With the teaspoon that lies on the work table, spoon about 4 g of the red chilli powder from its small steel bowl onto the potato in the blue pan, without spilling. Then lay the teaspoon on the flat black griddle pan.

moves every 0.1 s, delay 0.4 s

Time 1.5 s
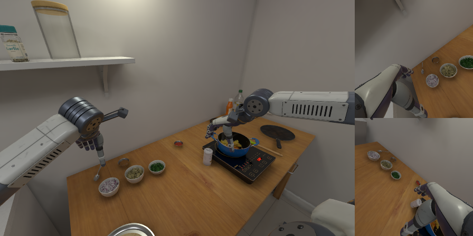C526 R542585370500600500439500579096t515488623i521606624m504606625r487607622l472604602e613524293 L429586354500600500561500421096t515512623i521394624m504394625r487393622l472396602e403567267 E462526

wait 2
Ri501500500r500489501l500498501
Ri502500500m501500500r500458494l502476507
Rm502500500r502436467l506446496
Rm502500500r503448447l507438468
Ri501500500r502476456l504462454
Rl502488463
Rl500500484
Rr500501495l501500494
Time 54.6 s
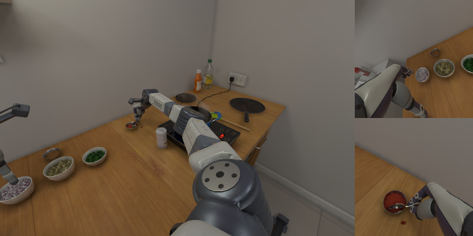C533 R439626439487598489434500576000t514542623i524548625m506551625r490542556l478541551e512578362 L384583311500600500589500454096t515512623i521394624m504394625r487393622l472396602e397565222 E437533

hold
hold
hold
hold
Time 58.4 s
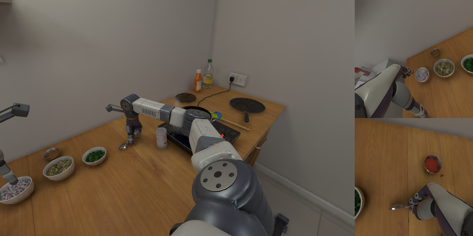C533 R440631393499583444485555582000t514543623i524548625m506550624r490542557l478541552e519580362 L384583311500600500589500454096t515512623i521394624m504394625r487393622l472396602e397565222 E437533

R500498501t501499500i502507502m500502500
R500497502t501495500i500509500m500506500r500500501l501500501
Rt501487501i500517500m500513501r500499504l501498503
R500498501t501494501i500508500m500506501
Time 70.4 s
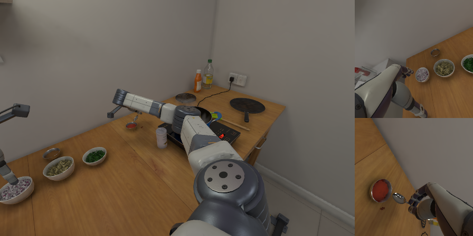C533 R443612436551577539443495582002t515539625i523556625m506556626r490542557l478541552e507576362 L384584311500600500589500454096t515512623i521394624m504394625r487393622l472396602e398565222 E437533

R498508499499500502500
R498505498498500504500t499509497i500496499m499494497r499501500
R497504498497500505500
R498504499495500508500
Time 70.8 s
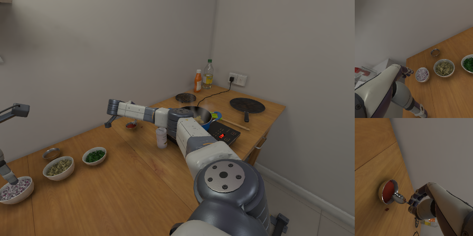C533 R441618435556570544442496581002t515539625i523556625m506556626r490542557l478541552e504579361 L384583311500600500589500454096t515512623i521394624m504394625r487393622l472396602e397565222 E437533

R499505500494500511500
R502505500493500513500
R502505500492500513500
R501503501495500509500
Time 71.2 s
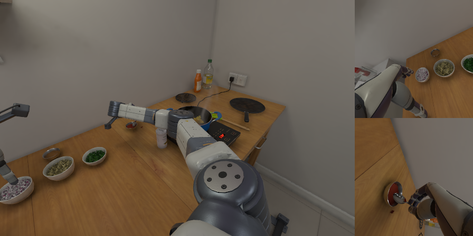C533 R440620434552575541442495581002t515539625i524556625m506555626r490543557l478541552e505579361 L384583311500600500589500454096t515512623i521394624m504394625r487393622l472396602e397565222 E437533

hold
hold
hold
hold
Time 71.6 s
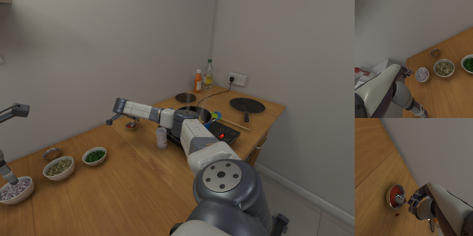C533 R440623434538587533443494582002t514539625i524556625m506555625r489543557l478541552e510580362 L384583311500600500589500454096t515512623i521394624m504394625r487393622l472396602e397565222 E437533

hold
hold
hold
hold
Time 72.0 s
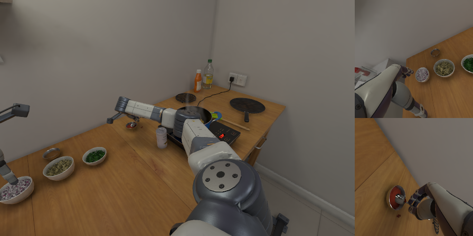C533 R439623434536587532443493582002t514539625i524556625m506555625r489543557l478541552e510580362 L384583311500600500589500454096t515512623i521394624m504394625r487393622l472396602e398565222 E437533

hold
hold
hold
hold
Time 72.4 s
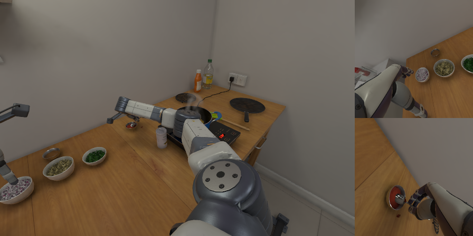C533 R439623434536587532443493582002t514539625i524556625m506555625r489543557l478541552e510580362 L384583311500600500589500454096t515512623i521394624m504394625r487393622l472396602e397565222 E437533

hold
hold
hold
hold
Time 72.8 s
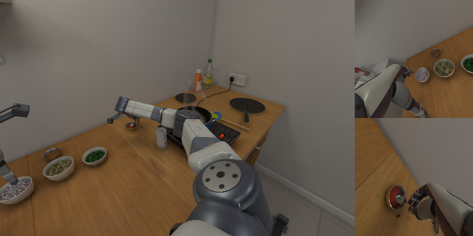C533 R439623434536587532443493582002t514539625i524556625m506555625r489543557l478541552e510580362 L384583311500600500589500454096t515512623i521394624m504394625r487393622l472396602e397565222 E437533

hold
hold
Rt501509497i499495498
hold
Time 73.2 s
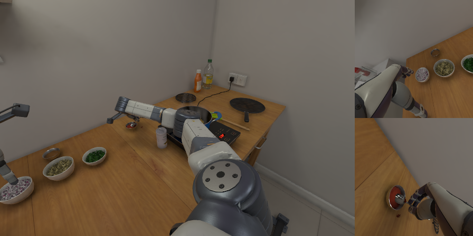C533 R439623434536587532443493582002t514539625i524556625m506555625r489543557l478541552e510580362 L384583311500600500589500454096t515512623i521394624m504394625r487393622l472396602e397565222 E437533

hold
hold
hold
R500503500496500506500
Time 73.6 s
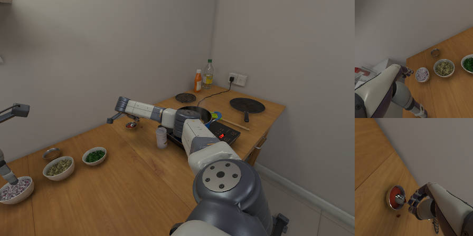C533 R439623434536587532443493582002t515539625i524556625m506555625r489543557l478541552e510580362 L384583311500600500589500454096t515512623i521394624m504394625r487393622l472396602e397565222 E437533

R501506500493500511500
R501506501493500513500
R500504500494500512500
R500503500494500510500
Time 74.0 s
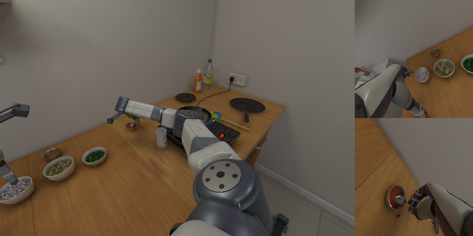C533 R439623434535588532443493582002t515539625i524555625m506555625r489543557l478541552e511580362 L384583311500600500589500454096t515512623i521394624m504394625r487393622l472396602e397565222 E437533

R500502499495500509500
R501500500495500509500
R502498501495500509500
R502497502495500509500
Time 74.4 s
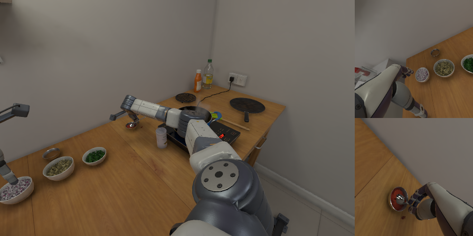C533 R439625434519595523445491583002t515539625i524555625m506555625r489543557l478541552e516581362 L384583311500600500589500454096t515512623i521394624m504394625r487393622l472396602e397565222 E437533

R502497502495500509500
R504494502495500508500
R505492502496500506500
R505490502497500505500
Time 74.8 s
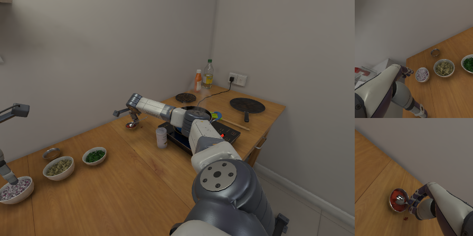C533 R439626434507599516446490584002t515539625i524555625m506555625r489543557l478541552e520581362 L384583311500600500589500454096t515512623i521394624m504394625r487393622l472396602e397565222 E437533

R505489503498500504500
R503493502
hold
hold
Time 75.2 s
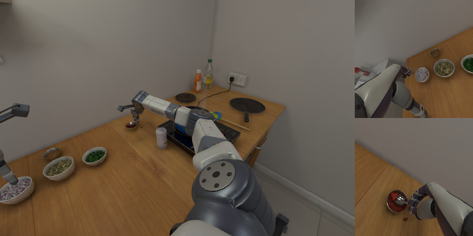C533 R440623434496599509447490584002t515539625i524555625m506555625r489543557l478541552e524580363 L384583311500600500589500454096t515512623i521394624m504394625r487393622l472396602e397565222 E437533

hold
hold
hold
R505490499499500500500
